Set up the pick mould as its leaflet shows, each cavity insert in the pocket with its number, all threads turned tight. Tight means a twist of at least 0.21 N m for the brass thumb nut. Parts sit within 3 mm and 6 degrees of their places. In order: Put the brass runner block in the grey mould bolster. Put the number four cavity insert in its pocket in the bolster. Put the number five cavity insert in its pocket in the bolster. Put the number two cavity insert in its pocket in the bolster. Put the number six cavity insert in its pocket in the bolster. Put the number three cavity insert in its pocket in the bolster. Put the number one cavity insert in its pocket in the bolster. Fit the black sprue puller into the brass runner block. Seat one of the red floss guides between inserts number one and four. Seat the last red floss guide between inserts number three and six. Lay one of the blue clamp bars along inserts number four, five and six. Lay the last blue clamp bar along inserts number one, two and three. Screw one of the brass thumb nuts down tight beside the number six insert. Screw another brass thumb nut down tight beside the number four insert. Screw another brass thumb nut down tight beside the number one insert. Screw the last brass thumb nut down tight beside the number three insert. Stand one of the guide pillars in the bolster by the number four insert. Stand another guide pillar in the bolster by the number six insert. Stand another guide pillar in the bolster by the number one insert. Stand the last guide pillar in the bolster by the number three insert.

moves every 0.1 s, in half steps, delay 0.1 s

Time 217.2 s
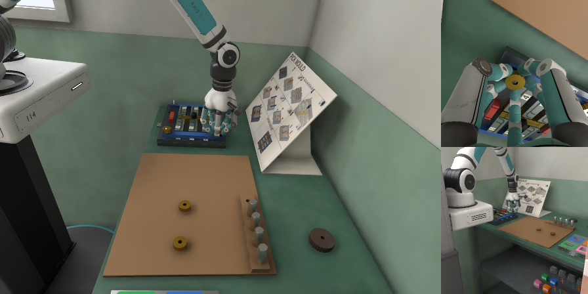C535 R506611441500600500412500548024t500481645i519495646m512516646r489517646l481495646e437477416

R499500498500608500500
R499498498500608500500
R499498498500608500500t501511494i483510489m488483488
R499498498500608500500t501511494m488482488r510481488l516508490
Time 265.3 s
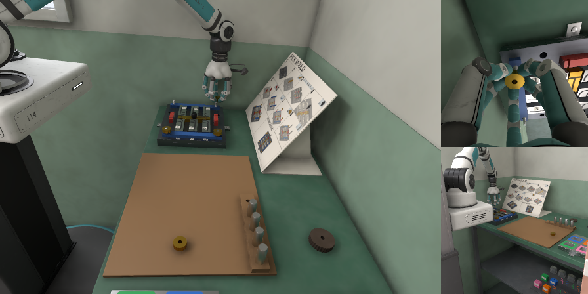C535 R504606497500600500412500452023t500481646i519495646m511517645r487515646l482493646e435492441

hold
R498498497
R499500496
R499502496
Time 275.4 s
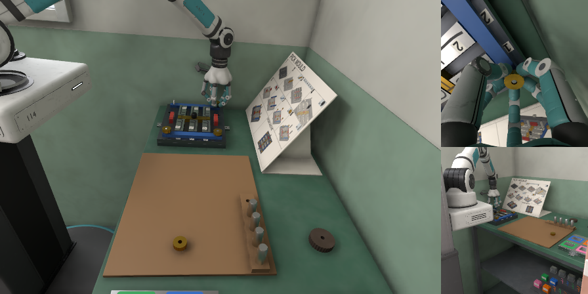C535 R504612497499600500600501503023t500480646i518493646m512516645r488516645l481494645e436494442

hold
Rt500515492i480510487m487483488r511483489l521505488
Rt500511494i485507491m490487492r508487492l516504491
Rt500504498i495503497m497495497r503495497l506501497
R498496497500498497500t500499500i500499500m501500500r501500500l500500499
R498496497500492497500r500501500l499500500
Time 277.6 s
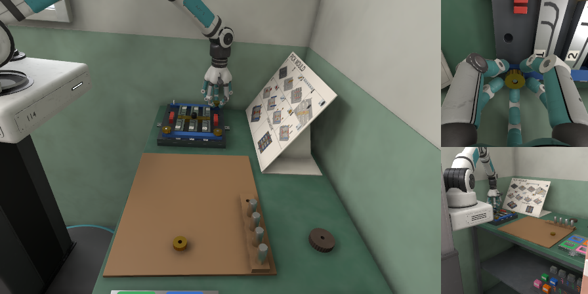C535 R504611497500600500429500571037t500474646i525492646m515521647r484521646l475492647e436494442

R499498498500398500500
R497498500500398500500
R497498500500400500500
R498498497500412500500
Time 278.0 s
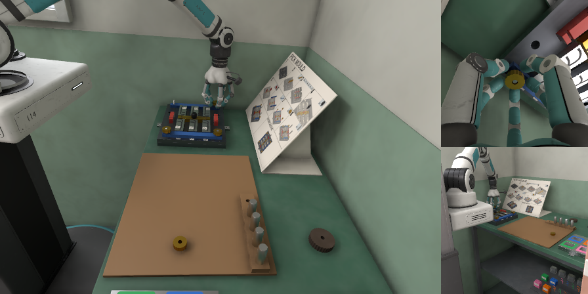C535 R504612496500600499400500502037t500473646i525492646m515521647r484521646l475492647e436494442

R498496497502432499500
R499496498502462499500
R499496498500486500500
hold
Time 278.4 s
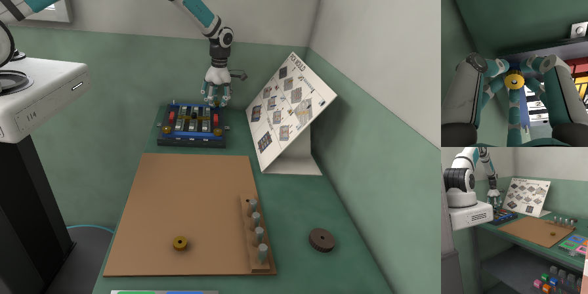C535 R504611496500600500412500453037t500473646i525492646m515521647r484521646l475492647e436494442

hold
R497498500500502500500t500501500i499500500m499499500r501499500l502501500
R497498500500504500500t500504500i496501500m497496500r503496500l506502500
R497498500500508500500
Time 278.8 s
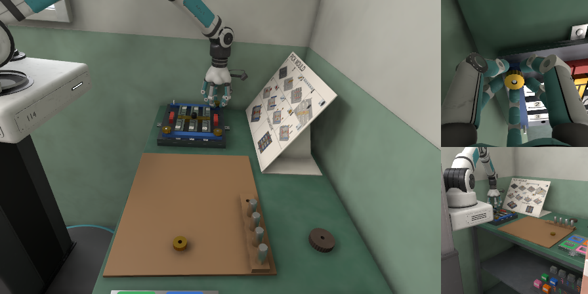C535 R504611496500600500412500452036t500474646i525492646m515521647r485521646l475492647e436494442

R497498500500516500500t500504500i496501500m497496500r503496500
R496498498502534499500t500501500i499500500m499499500r501499500l502501499
R498498497502556499500t500504497i493502496m495493495r504494496l509503495
R499496498500578500500t500510495i485505492m490487491r509487492l517505491
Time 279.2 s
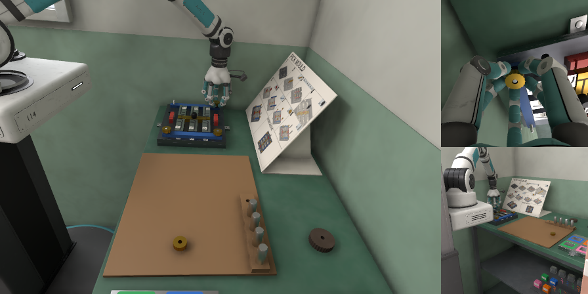C535 R504612497500600500406500465028t500478646i521492647m513518647r487518647l480494647e436494442

R499496498500594500500t500509495i487505492m491488492r508488492l516504491
R499496498500602500500t500511494i483506490m489486490r510485490l519505488
R499496498500604500500t500513493i480507488m486483487r512483488l522506486
R499494498500602500500t500515492i478508486m484481485r513481486l525506484
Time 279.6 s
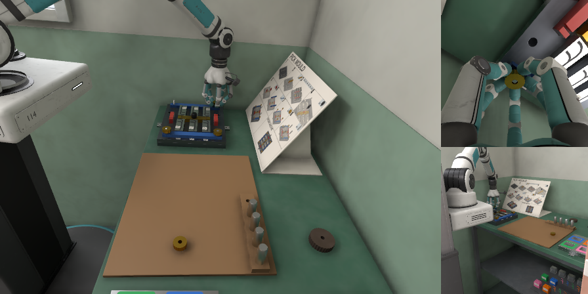C535 R504612497500600500405500530024t500480645i520493645m513516646r489516645l482495646e436494442

R498494497500602500500t500516491i476508485m483480484r514480485l525506483
R498494497500602500500
R498494497500602500500
R498494497499604498500
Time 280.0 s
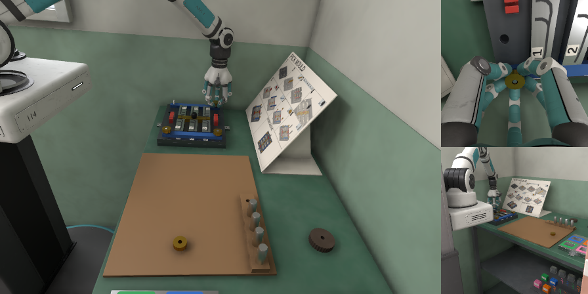C535 R504612497500600500453500588023t500480645i519493645m512515645r489516645l482495646e436494442

R497494500499604498500
R497494500500602500500
R497494500500602500500
R497494500502602499500
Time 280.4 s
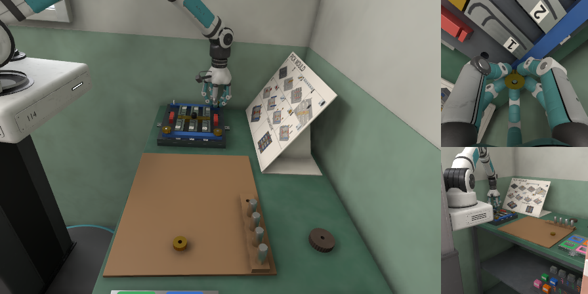C535 R504612497500600499528501596023t500480645i519493645m512515645r489515645l482495646e436494442

R497494500502602499500
R497494500500602500500
R497494500500600500500
R497494500502588499500i476507485m483481484r515482485
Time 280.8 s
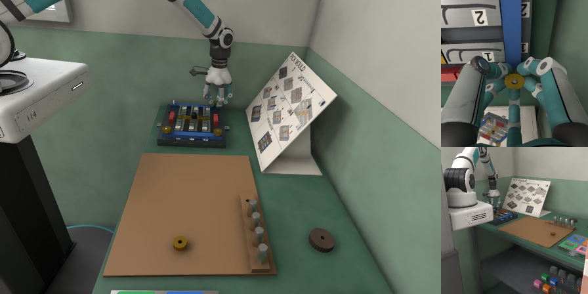C535 R504612496500600500587500550023t500480645i519493645m512515645r489515645l482495646e436494442

R497494500502570499500
R497494500500540500500
hold
hold
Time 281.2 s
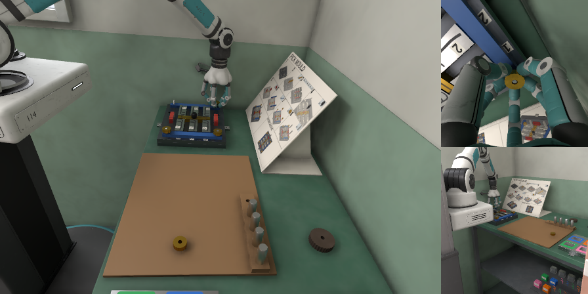C535 R504612496500600500600500501023t500480645i519493645m512515645r489516645l482495646e436494442

hold
Rt500508495i487504493m491490493r508490493l514504492
R497494500500496500500t500499500i499500500m500499500r500499500l501500500
R497494500500492500500i501500500m500501500r500501500l499500500
R497496500502484499500
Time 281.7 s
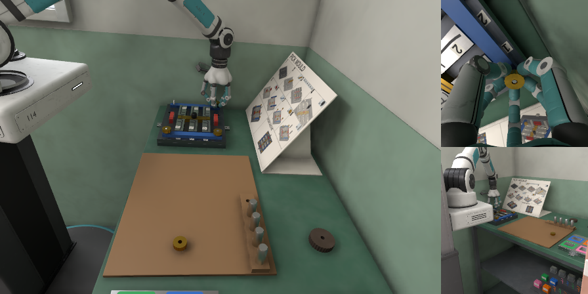C535 R504612496500600499600500502026t500478645i520493646m513516646r488517646l480494646e436494442

R497496500502464499500t500500499i500500499m500500499r500500499l500500499
R499496498500442500500t500499499i501499499m501500499r500500499l500500499
R499498498500420500500t500498500i502499500m502501500r500501499l500500499
R499498498500406500500m502501500
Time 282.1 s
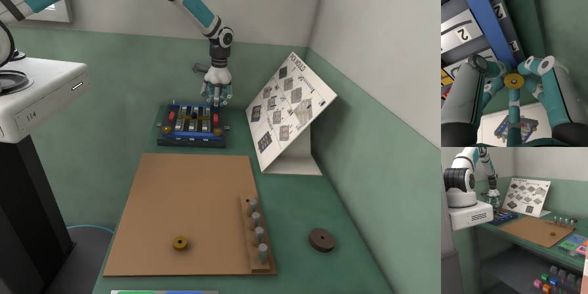C535 R504612497500600500594500535028t500477645i521493645m513518645r487518645l478493646e436494442

R498498497500400500500i501500500m501501500
R498498497500398500500l500501499
R497498500500396500500t500501500
R497498500500396500500t500500501i501500501m501502501r499501501l497499501
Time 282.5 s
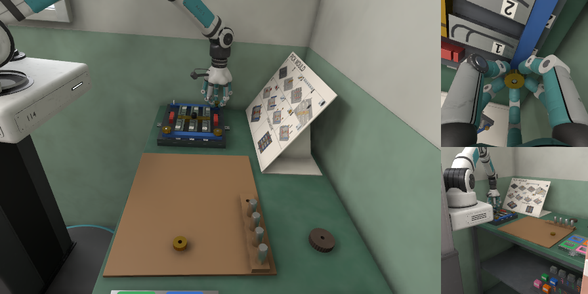C535 R504612497500600500545500589031t500476645i522492645m514518645r487519645l479494645e436494442

R498498497500398500500t500499501l497499501
R498498497500398500500r499501501
R499496498500398500500r499501500
R497496500500398500500t500499500i501500500m500501500r499502500l499499500
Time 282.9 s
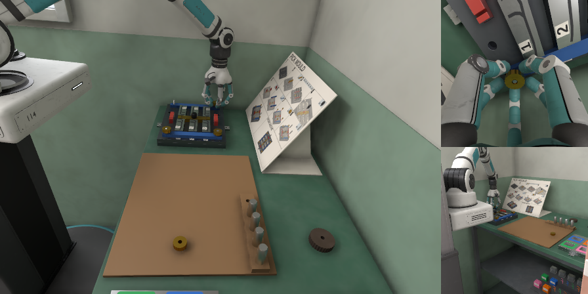C535 R504612497500600500469500595033t500476646i523492646m515520646r486519646l476493646e436494442

R497498500500396500500t500498500
R499498498500396500500m500501500
R498498497500398500500t500499501i501500501r499501501
R498498497502398499500
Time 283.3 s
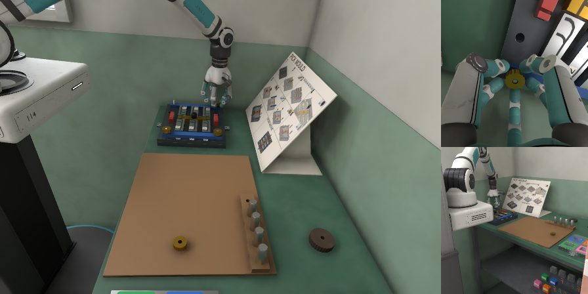C535 R504612497500600500411500547036t500474646i524492646m515521646r485521646l475492646e436495442

R497496500502398499500
R499496498500400500500
R499498498500412500500
R498498497500432500500
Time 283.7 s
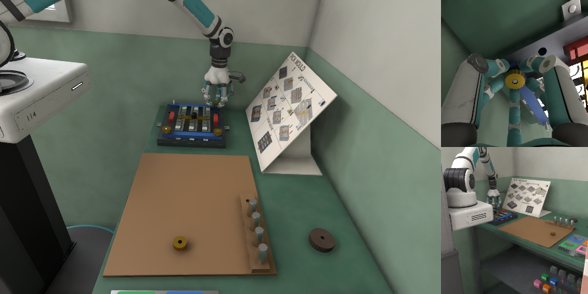C535 R504612497500600500403500474037t500474647i525492647m515521646r484522647l475492646e436494442

R496498498500462500500
hold
hold
R499496498
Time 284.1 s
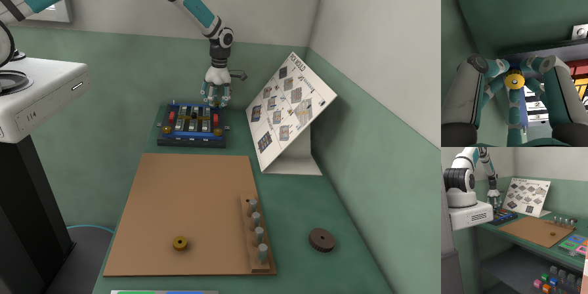C535 R504612497500600500413500452037t500474647i525492647m515521646r484522647l475492646e436494442

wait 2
Rt500504500i496501500m498498501r502497500l502501501
R499496498500502500500t500506500i494502500m497496501r503496500l504501501
R499496498500506500500t500506500m497496500r503495500
R498498497502514499500t500502499i497501499r501498499l502501499
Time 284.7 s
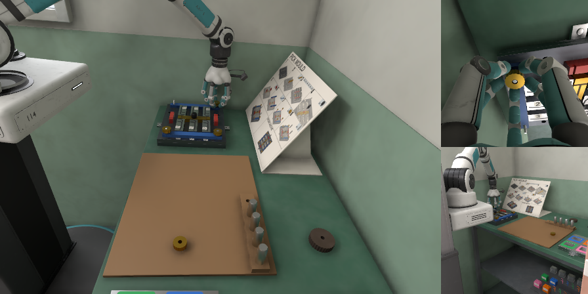C535 R504611497500600500412499453030t500478647i521493647m514519647r486519647l477493647e436494442

R496498498502536499500t500505497i493502496m495494496r504494496l507502496
R497498500500558500500t500508496i489503494m493490494r507491494l511504494
R497498500500578500500t500510496i488504494m491489493r507489494l513504494
R497496500500594500500t500512494i485506491m489487491r509486492l515504492
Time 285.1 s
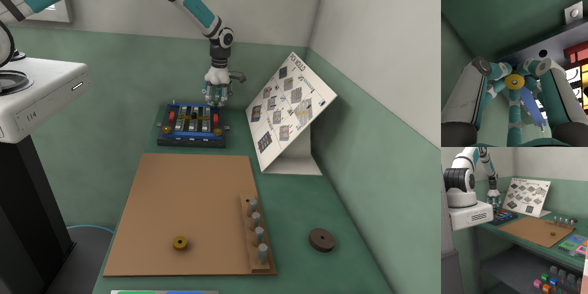C535 R504612496500600500401500484025t500480646i519493646m513516646r488517646l480494646e436494442

R497496500500602500500t500512493i484506490m488486490r509486491l516504491
R497496500500602500500m488487490
R497496500500602500500t500511494i485506492m488488491r509487492l515503492
R497494500500602500500t500512494r509486492l516503492
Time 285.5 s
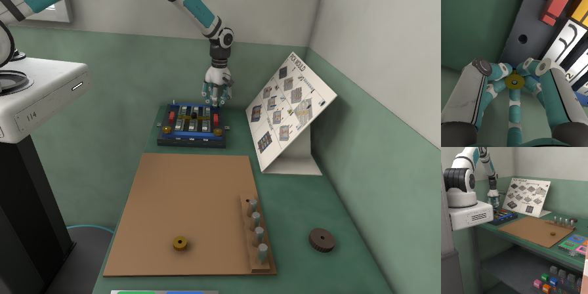C535 R504612496500600500417500555024t500480646i518493645m513516646r488517645l481494645e436494442

R497494500500604500500t500513493i483507490m487487490r510485491l517504491
R500494500500604500500
R500494500500602500500
R500494500499602498500i484507491m488487491r510486491l517503491
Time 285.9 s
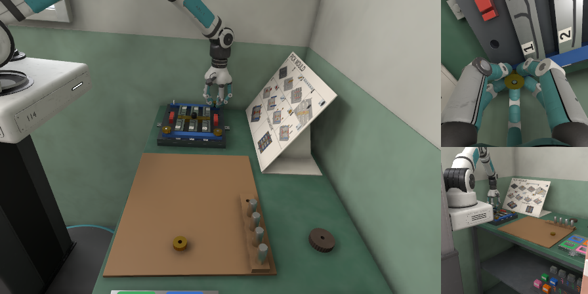C535 R504612496499600500479500598024t500480646i518494646m512516646r488516646l481494646e436494442

R500494500500602497500
R500494500502602499500
R499494498502604499500t500512494i485506491m488488491r509487492l516504491
R499494498500604500500
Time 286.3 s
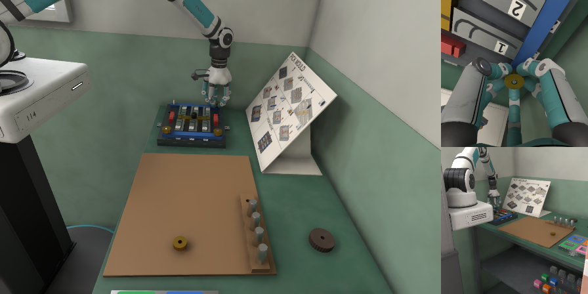C535 R504612497500600500553500585024t500480646i518494646m512516646r488516646l481494646e436494442

R499494498500602500500
R499494498500600500500
R499494498500586500500i486506492m489489492r509488492l516503492
R499494498502568499500
